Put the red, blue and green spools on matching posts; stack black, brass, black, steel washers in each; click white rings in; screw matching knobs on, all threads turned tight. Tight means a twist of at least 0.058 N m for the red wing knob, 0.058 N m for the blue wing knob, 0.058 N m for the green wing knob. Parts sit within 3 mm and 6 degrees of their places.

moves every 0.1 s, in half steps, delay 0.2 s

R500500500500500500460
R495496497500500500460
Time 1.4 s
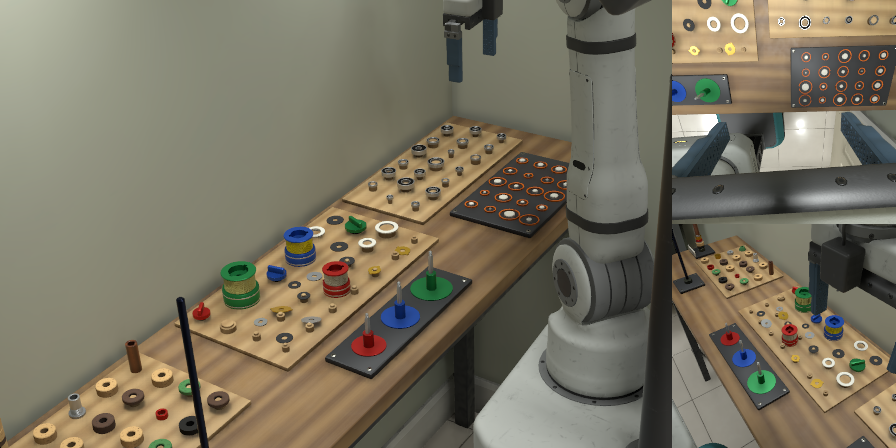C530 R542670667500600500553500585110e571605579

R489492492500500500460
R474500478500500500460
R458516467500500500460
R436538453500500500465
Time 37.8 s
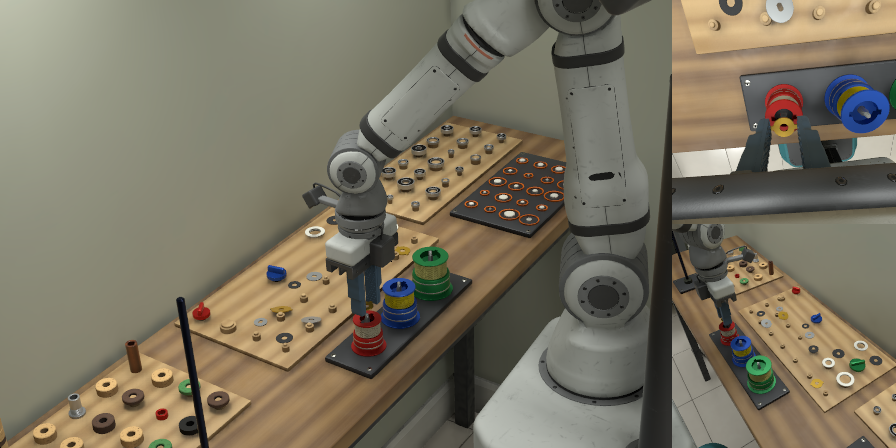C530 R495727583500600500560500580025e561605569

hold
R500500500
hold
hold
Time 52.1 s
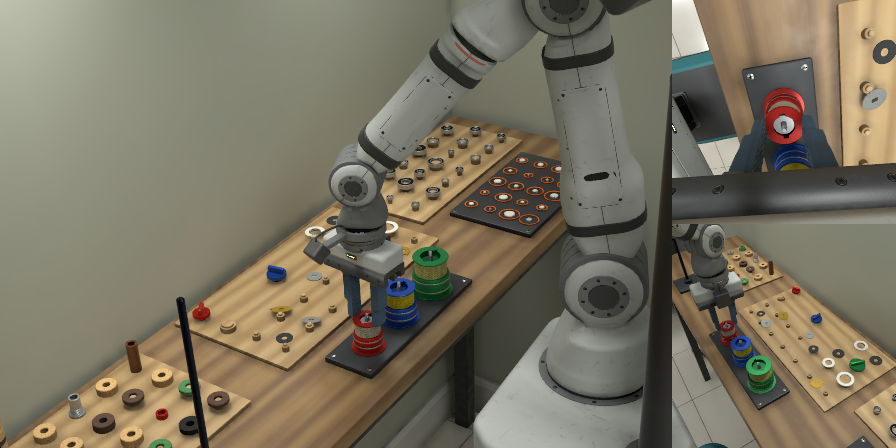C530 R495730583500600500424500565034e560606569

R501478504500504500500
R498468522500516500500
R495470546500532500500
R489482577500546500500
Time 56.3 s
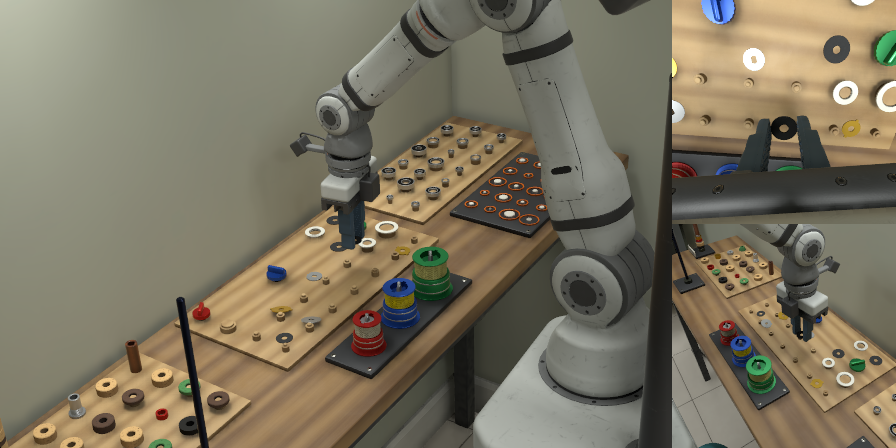C530 R492727631499600501544500590025e550610586

R550484400
R543494415
R536502434
R523506458
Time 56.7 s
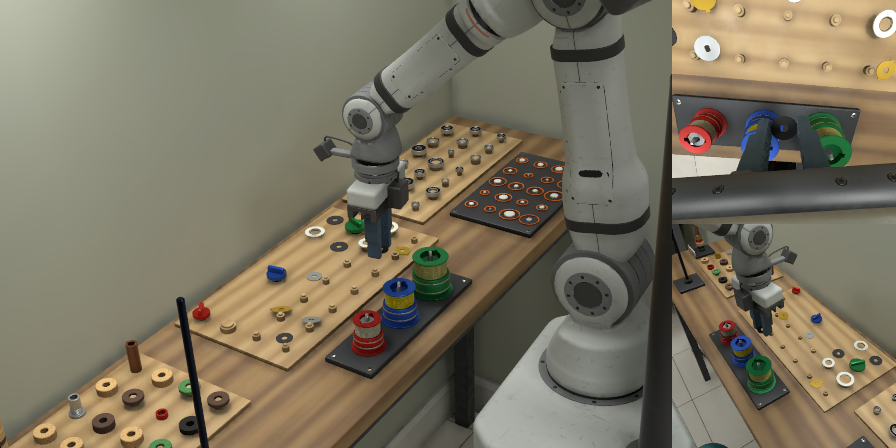C530 R503720608500600501544499590025e569605570

R511506476
R504504489
hold
hold
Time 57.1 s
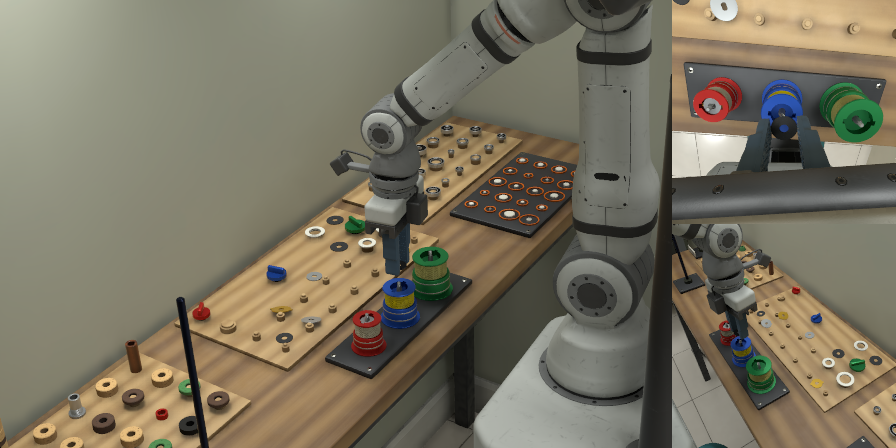C530 R507721600500600500544500590025e573605567

hold
R498508502
R498520502
R498532502
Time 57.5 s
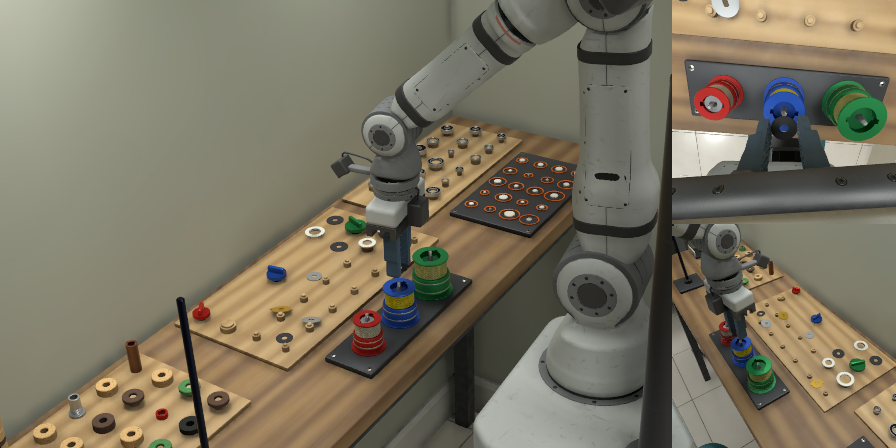C530 R507721600500600500544500590025e573605567

R500538500
R500530500
R500518500
R500506500
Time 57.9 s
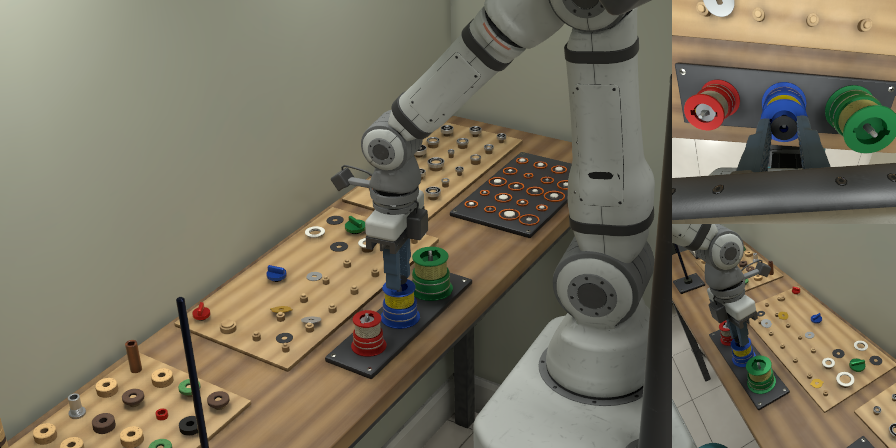C530 R507727600500600500544500590025e569605569

hold
hold
R500500500500500500514
hold
hold
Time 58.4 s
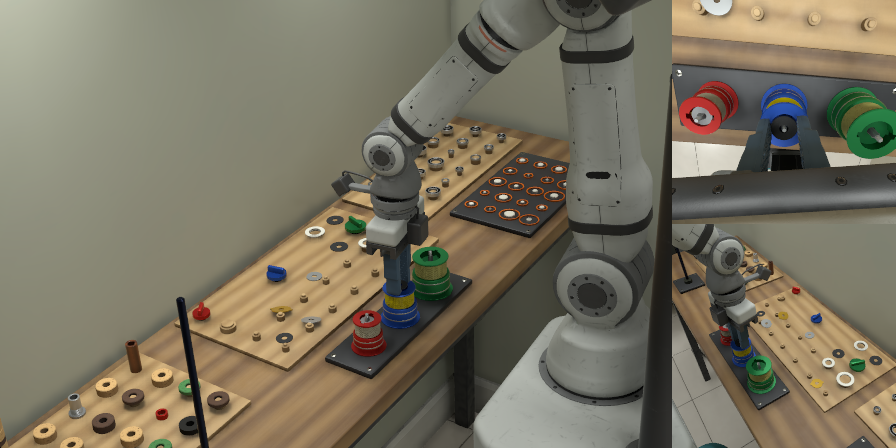C530 R507729600500600500544500590025e567605570

hold
hold
hold
R500494500
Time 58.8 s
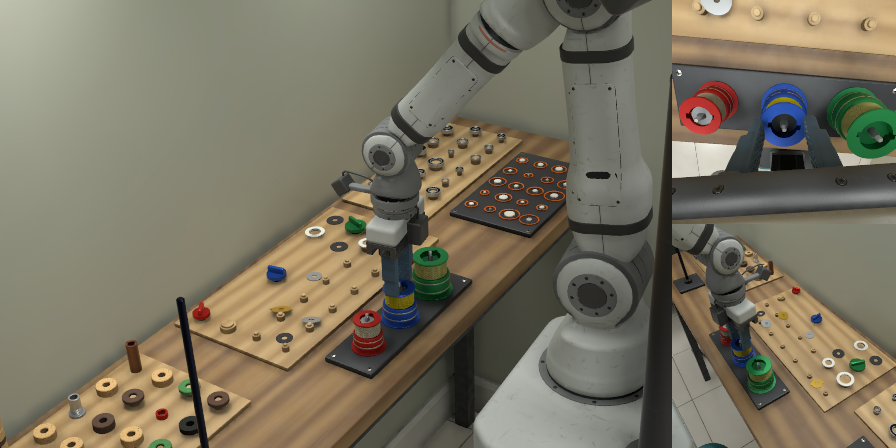C530 R507729600500600500544500590039e567605570

R500484500
R501474515500492500500
R503470537500478500500
R504482570500464500500
R507500599500456500500
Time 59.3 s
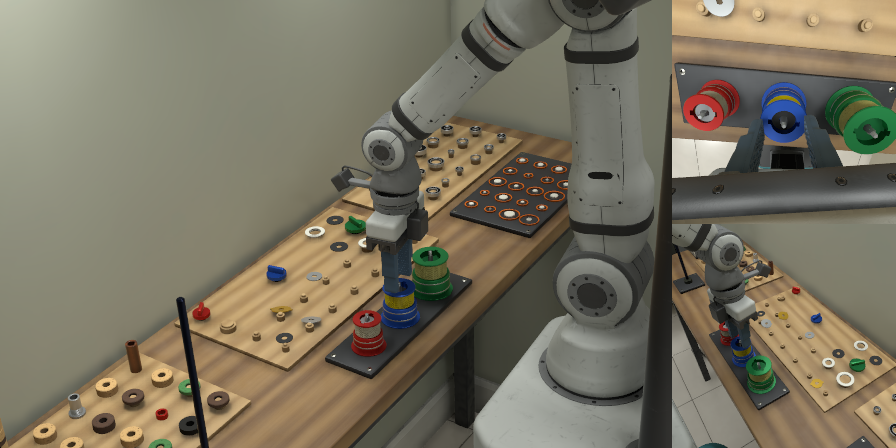C530 R507725602500600500541500591039e570605569

R508518616500452500500
R508528622502448498500
R507534618502444498500
R508538614502444498500
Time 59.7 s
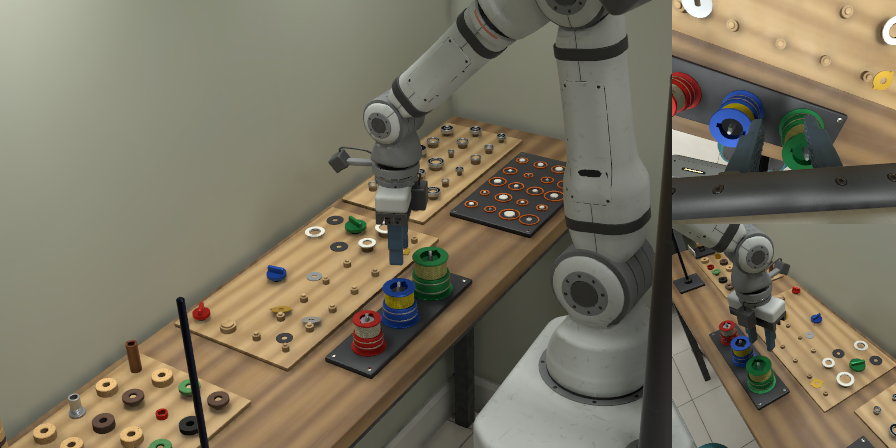C530 R509726621499600499511501599039e562606578

R506538601502446500500
R506536581502448500500
R503530556502452500500
R501520535502456500500
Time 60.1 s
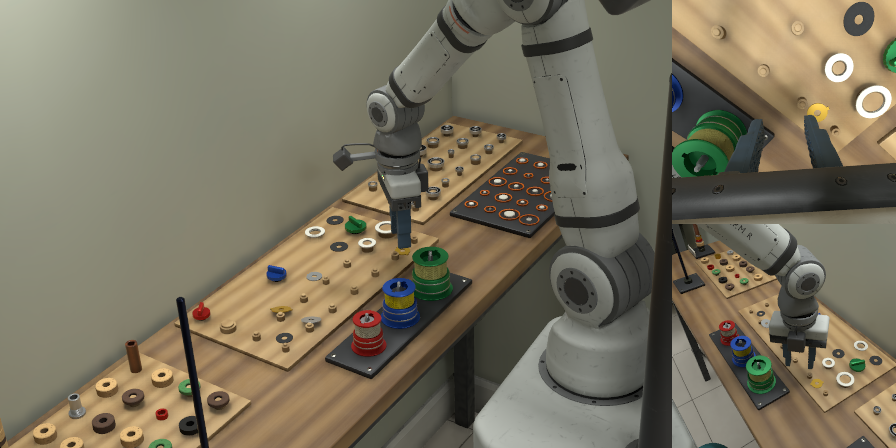C530 R510733643499600499474501597039e554610593

R501510516502468500500
hold
R500502500500496498500
hold
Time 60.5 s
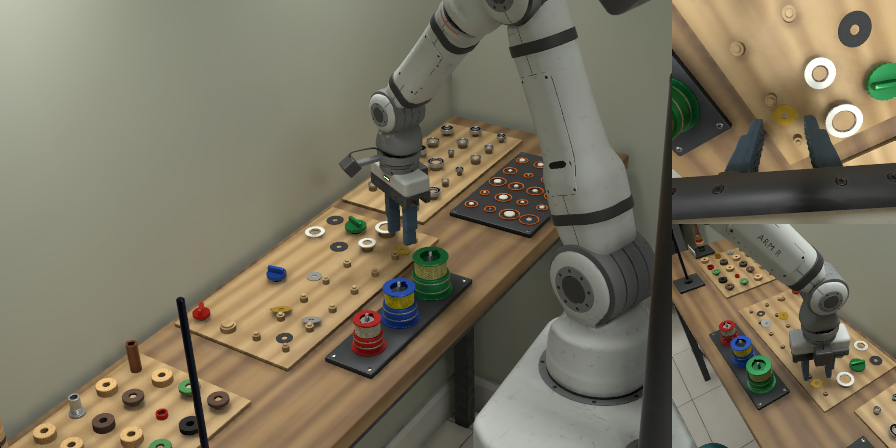C530 R510736649499600500451500587039e552612596

R500500500500500500500
hold
hold
R500510500
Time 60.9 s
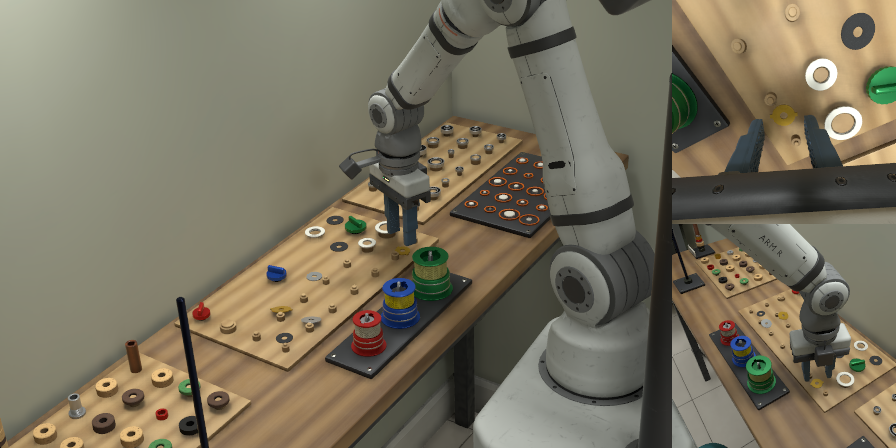C530 R510737649500600500449500586039e551612597

R500520500
R500532500
R500532500
R500526500
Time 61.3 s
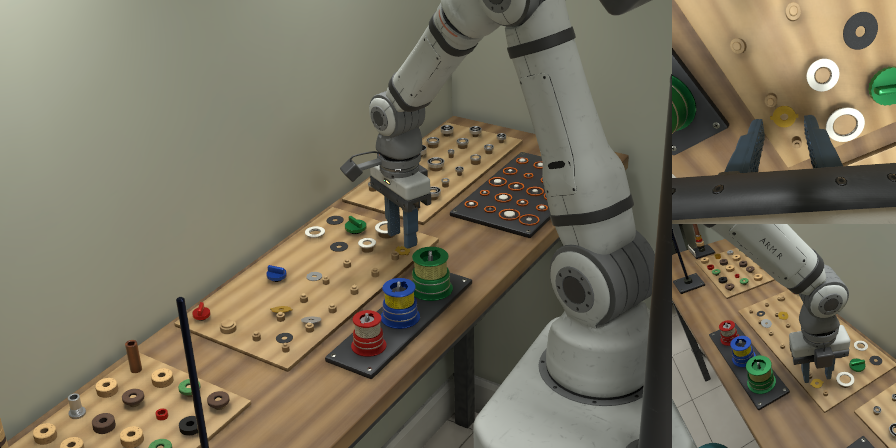C530 R511739649500600500449500586039e551613598

R500514500
R500506500
hold
hold
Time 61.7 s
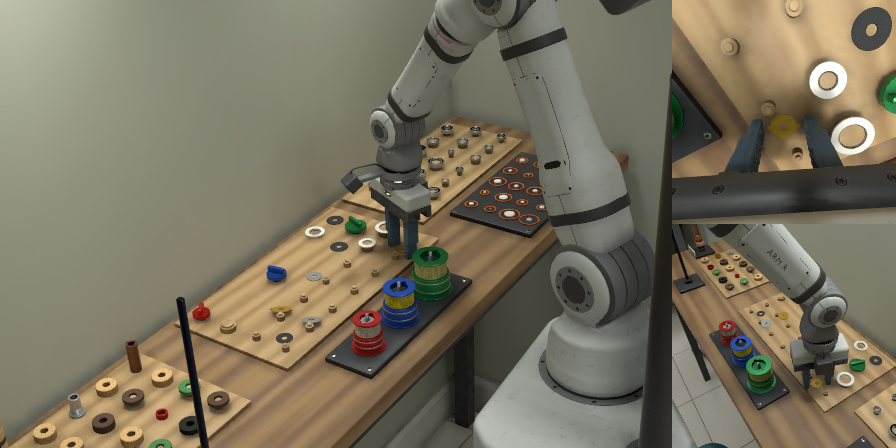C530 R511743649500600500449500586039e549614600

R500504500500500500489
hold
hold
hold
R500498500
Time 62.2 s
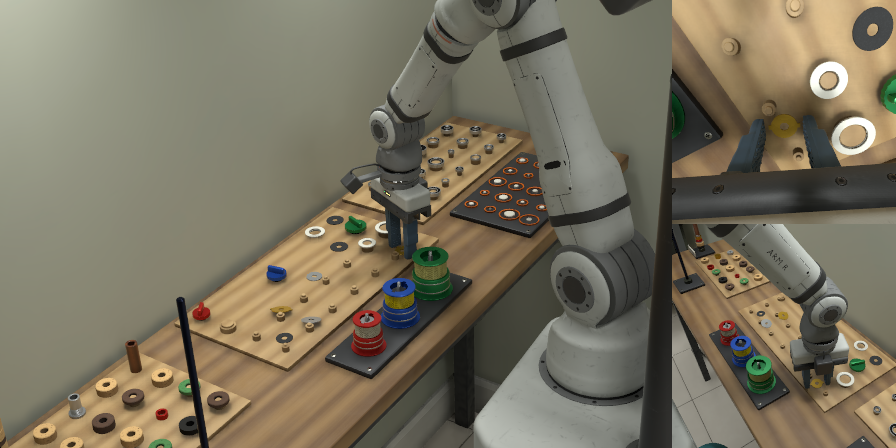C530 R511743649500600500449500586031e548614601

R500488500502500500497
R500466498502508500497
R500444492500522500500
R498426477500536502500
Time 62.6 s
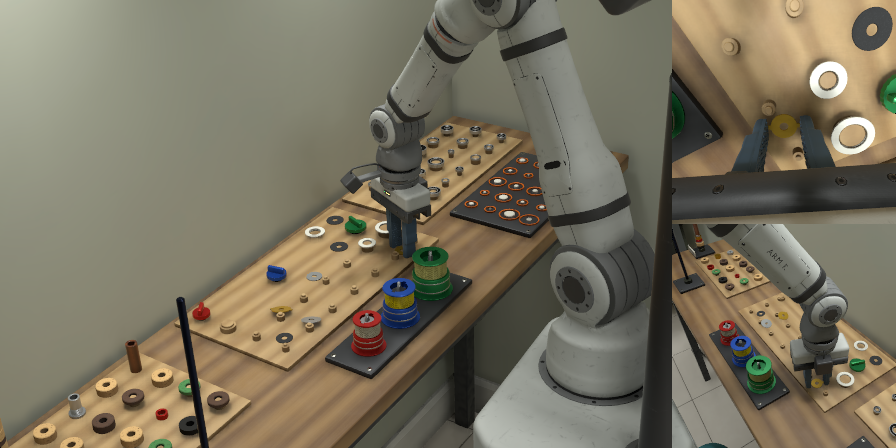C530 R511742649500600500449500586031e550613599

R497416455500544502500
R496420428500548500500
R494438407498550500500
R494460395498554500500
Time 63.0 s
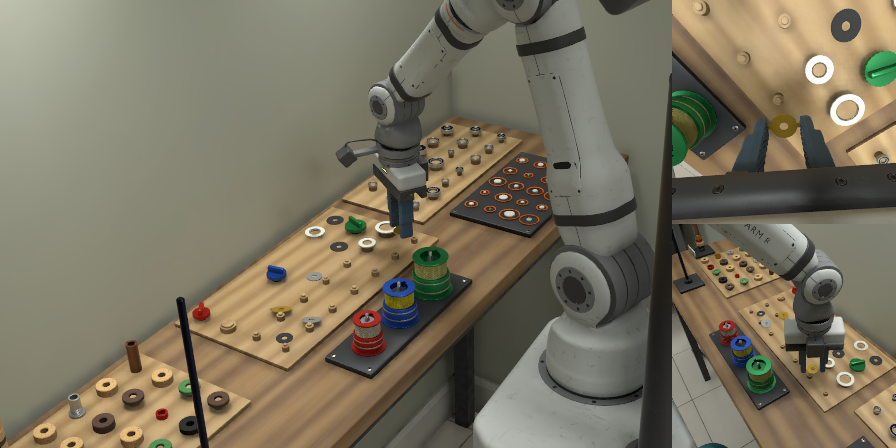C530 R510729645499600500468500595031e556609590

R494476389498556500500
R492488386498556500500
R491500390498554502500
R493508401498554502500
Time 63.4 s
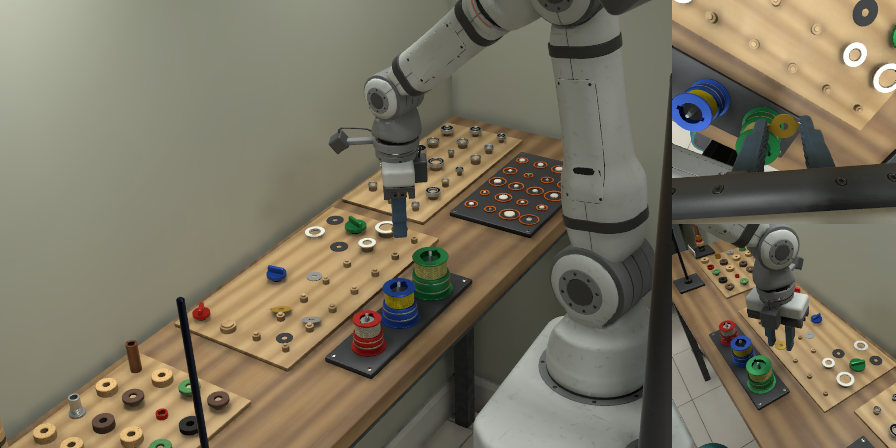C530 R509719622500600500509500600031e567605572

R496512418498552500500
R495512442498548500500
R497510465498542500500
R499506484500530502500
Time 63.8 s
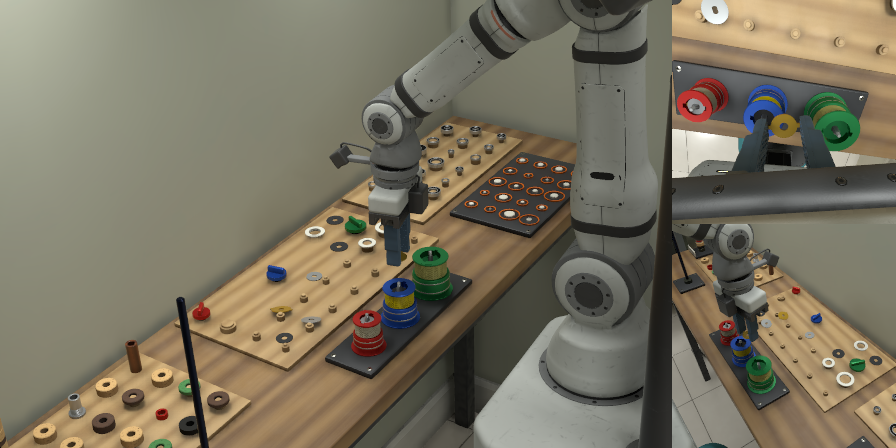C530 R508720605500600500541500591031e572605568

R499502494500516502500
hold
R500500500498500500500
hold
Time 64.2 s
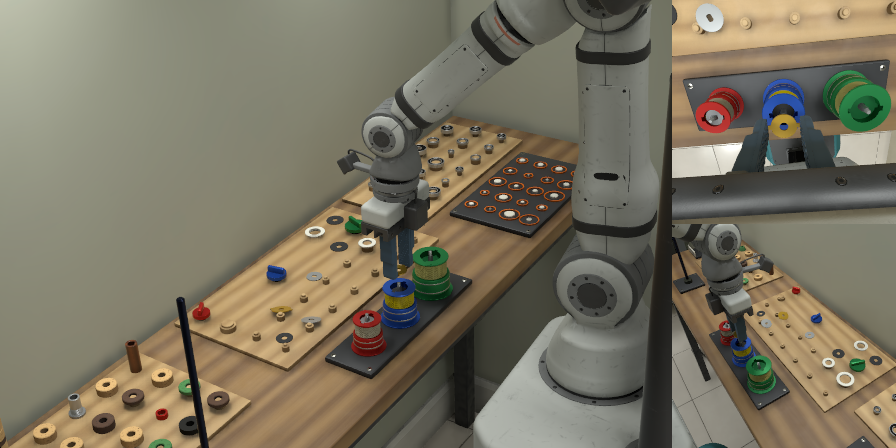C530 R507722600499600500560500580031e573605567

hold
R500508500
R500518500
R500530500
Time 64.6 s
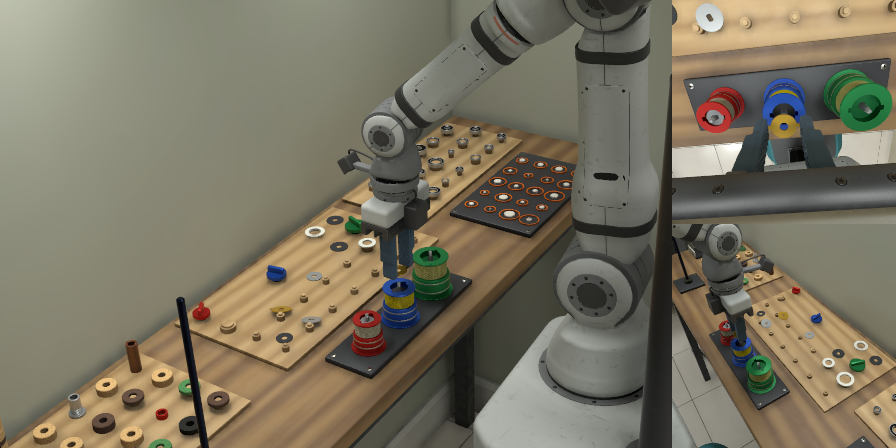C530 R507722600500600500560501580031e572605568

R500534500
R500528500
R500516500
hold
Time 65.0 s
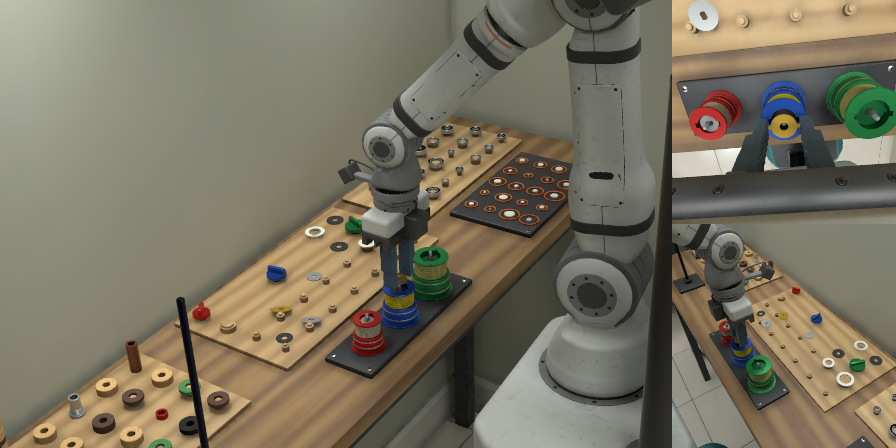C530 R507727600500600500560501580031e569605569

hold
hold
hold
hold
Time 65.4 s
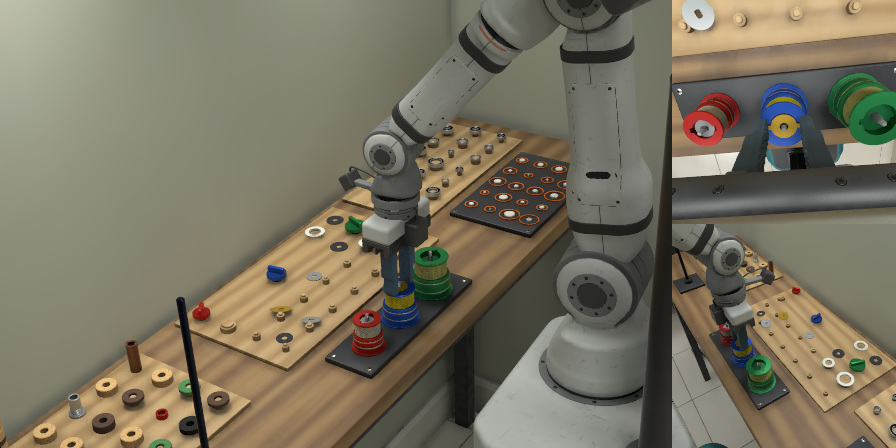C530 R507729600500600500560501580031e567605570

R500500500500500500506
hold
hold
hold
R500496500
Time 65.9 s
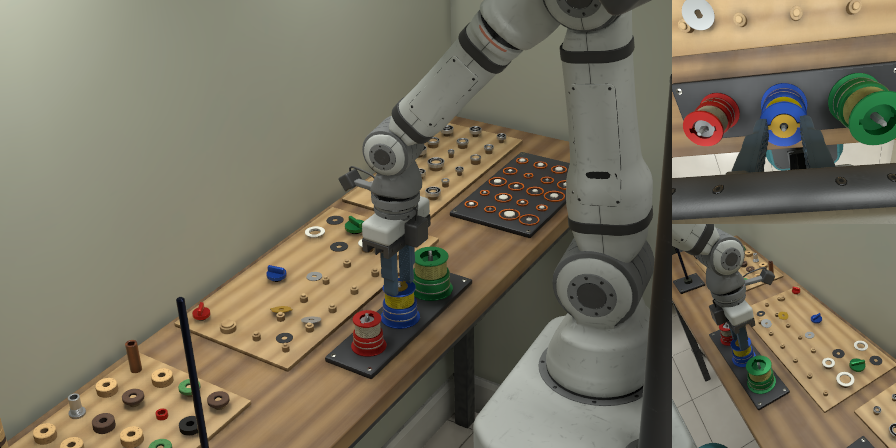C530 R507729600500600500560501580034e567605570

R500484500
R488474498
R469472494500502500500
R441482488
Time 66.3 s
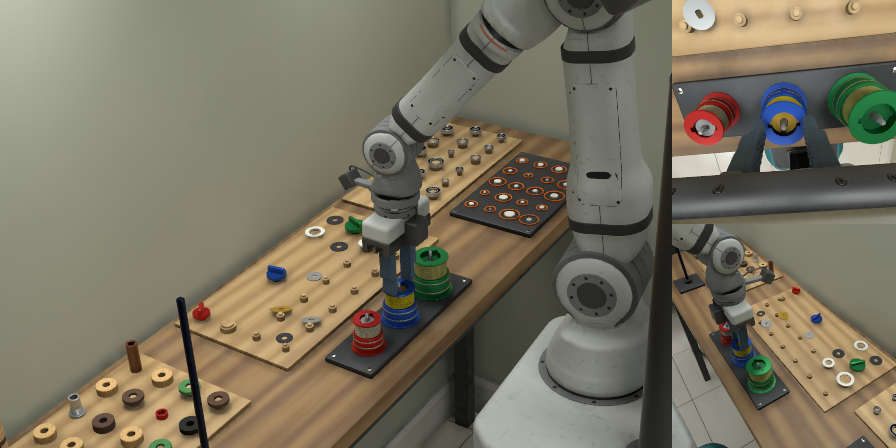C530 R507728600500600500560501580037e568605570

R414498483
R394516479500502500500
R388528478
R392534479
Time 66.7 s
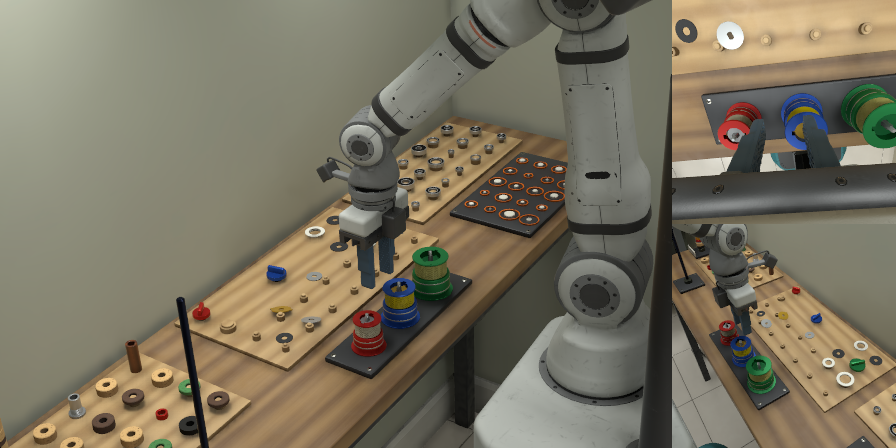C530 R494724598500600500560500580037e558606572

R398536480500502502500
R408538482
R425534485500502502500
R447528489
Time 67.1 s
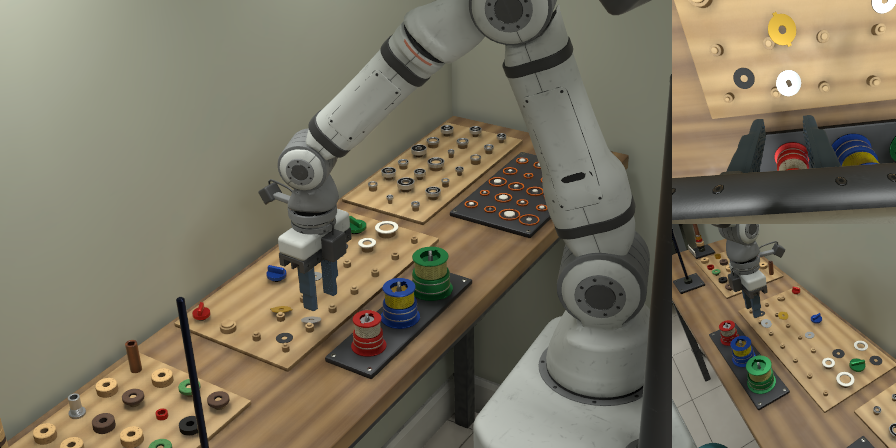C530 R473731593500600500561500579037e539612576

R469518494500502500500
R484510497500502500500
hold
hold
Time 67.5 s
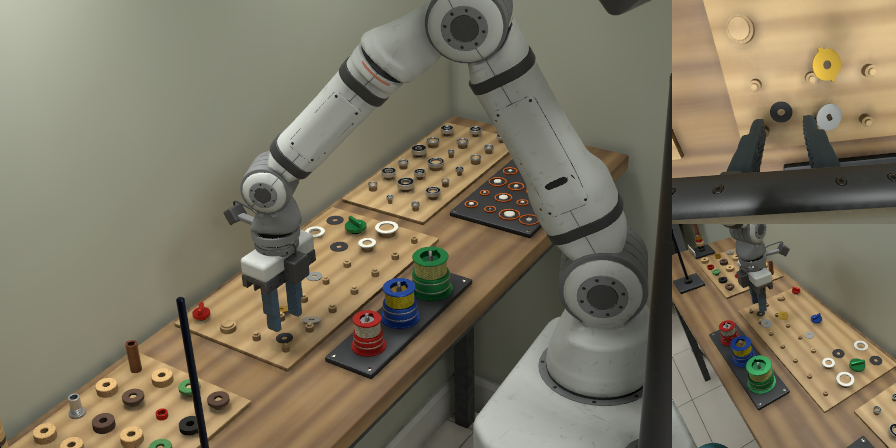C530 R463736592500600500562500578037e531615576

hold
hold
R502510500500500500494
R502520502
R500530502
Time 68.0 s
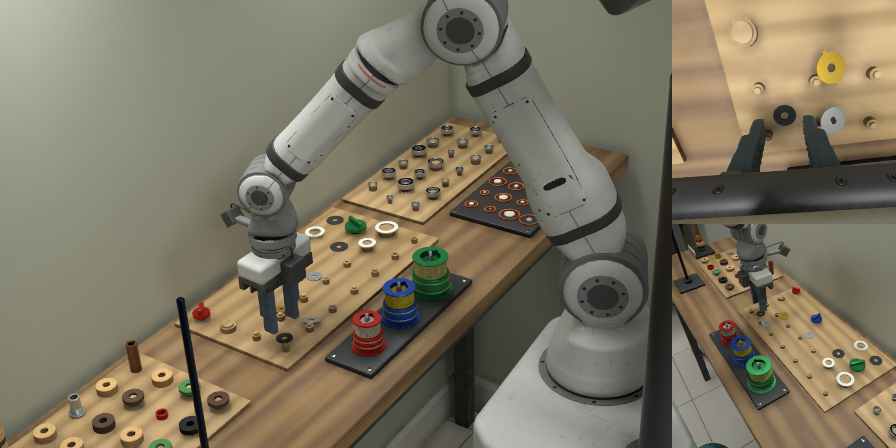C530 R463737591500600500563500578033e531616576

R500532500
R500524500
R500514500
hold
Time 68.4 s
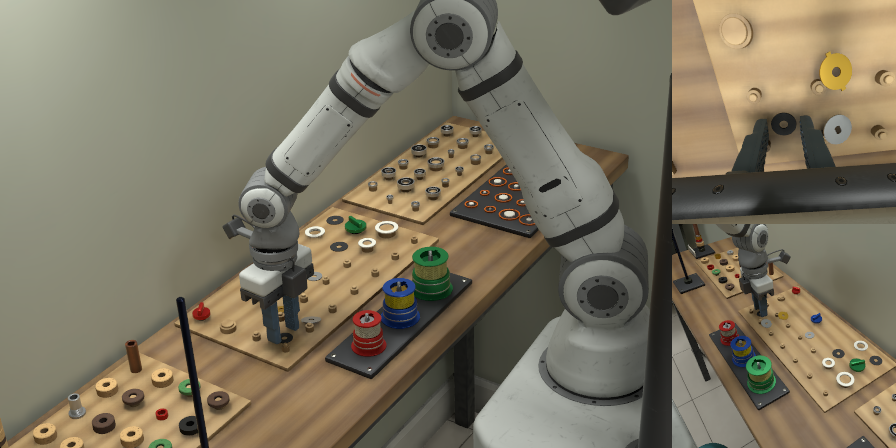C530 R463743592500600500563500578031e527618577

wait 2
R500502500500500502492
hold
R500502500500500500500
hold
